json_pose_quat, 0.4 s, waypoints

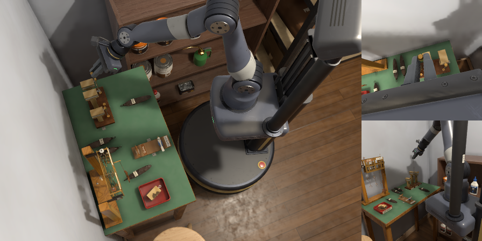R 638 -57 1074, 68 20 -71, 29 -96 1, 11. Camera 419 605 2236, -7 -36 -93, -100 9 4
{"arm": {"position": [0.638, -0.057, 1.074], "rotation": [0.051, -0.915, -0.137, -0.377], "gripper": 0.011}}

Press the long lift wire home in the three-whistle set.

{"arm": {"position": [0.638, -0.057, 1.064], "gripper": 0.000}}
